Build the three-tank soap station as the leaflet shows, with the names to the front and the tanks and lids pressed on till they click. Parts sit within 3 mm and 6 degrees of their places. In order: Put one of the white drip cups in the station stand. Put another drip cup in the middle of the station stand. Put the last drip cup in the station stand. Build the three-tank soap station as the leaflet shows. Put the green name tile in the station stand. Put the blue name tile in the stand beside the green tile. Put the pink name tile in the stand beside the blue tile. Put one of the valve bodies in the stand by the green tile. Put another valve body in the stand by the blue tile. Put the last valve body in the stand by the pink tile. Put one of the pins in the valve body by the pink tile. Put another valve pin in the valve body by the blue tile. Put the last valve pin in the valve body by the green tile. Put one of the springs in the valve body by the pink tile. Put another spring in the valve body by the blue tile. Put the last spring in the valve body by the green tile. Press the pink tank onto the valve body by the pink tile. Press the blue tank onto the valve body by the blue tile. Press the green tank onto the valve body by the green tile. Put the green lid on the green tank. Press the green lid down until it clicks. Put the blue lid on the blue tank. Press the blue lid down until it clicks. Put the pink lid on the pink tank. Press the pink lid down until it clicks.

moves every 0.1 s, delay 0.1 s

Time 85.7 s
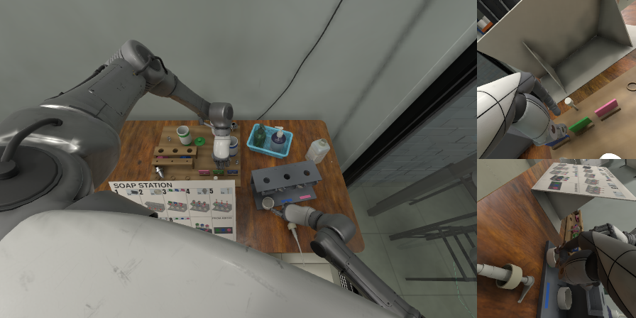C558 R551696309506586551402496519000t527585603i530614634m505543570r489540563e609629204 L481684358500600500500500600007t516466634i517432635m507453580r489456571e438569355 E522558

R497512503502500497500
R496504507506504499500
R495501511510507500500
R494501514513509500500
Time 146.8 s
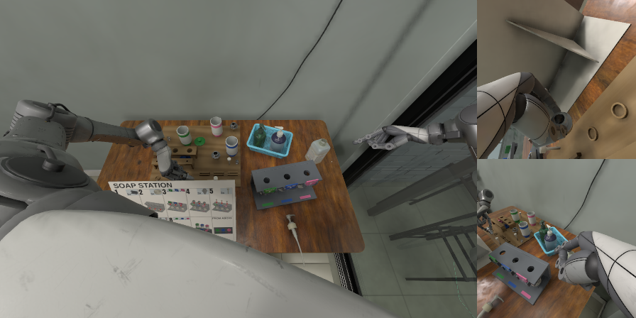C558 R614635339452582469458510590000t527585603i530614634m505543570r489540563e634598247 L441689346553585496493509599010t515469634i517431635m507453572r489456564e386585325 E522558

L552476493493488512500t501484496i502516495m500500497r500499498
L552476493493488512500t501484496m500499498
L552477493493488512500t501481495i503518494m500499498r500498499
L551477494493488512500t501481494
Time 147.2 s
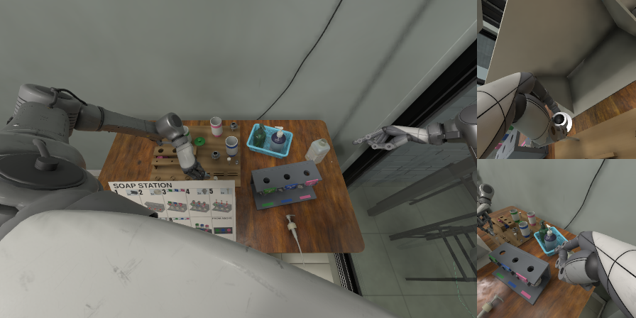C558 R614636339452582469458510590000t527585603i530614634m505543570r489540563e634598247 L462680344537593496474515595011t515469634i516431635m507452568r489455561e390579331 E522558

L551477494492488512500t501482495
L552477494492488512500t501483495i502517495
L551477493493488513500t501483495e535493524
L551477494493488513500t501482495e537490524
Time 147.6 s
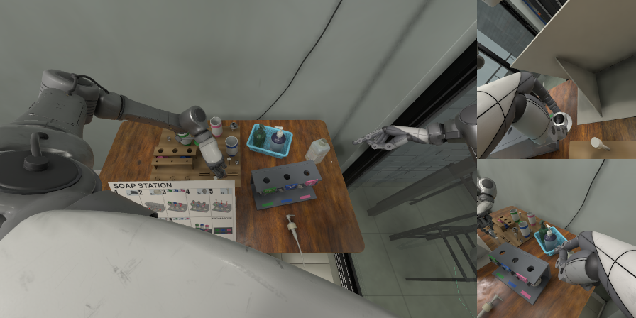C558 R614636338452582469458510590000t527585603i530614634m505543570r489540563e633598246 L483671341520598491454517587011t515469634i517431635m507452568r489453560e400576340 E522558

L551477494493487512500t501483495e539491522
L551478494493487512500t501485496i503516495
L550478494493488512500t501486496i503515495
L551479494494488512500t500487496i502514496
